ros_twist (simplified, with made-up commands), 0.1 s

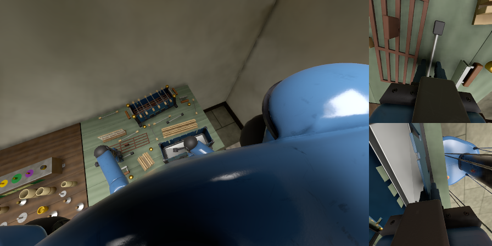R 240 -134 77, 0 0 -100, -100 7 0, 7. L 420 328 14, 0 0 -100, -100 -6 0, 25. Base. Camera 86 -26 930, 39 -18 -90, -42 -91 0

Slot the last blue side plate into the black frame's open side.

right_twist: {linear: {x: -0.004, y: 0.003, z: -0.003}, angular: {x: 0.00, y: 0.00, z: 0.00}}
right_gripper: {position: 0.022}
left_twist: {linear: {x: 0.000, y: 0.000, z: 0.000}, angular: {x: 0.00, y: 0.00, z: 0.00}}
left_gripper: {position: 0.000}
cmd_vel: {linear: {x: 0.000, y: 0.000}, angular: {z: 0.00}}
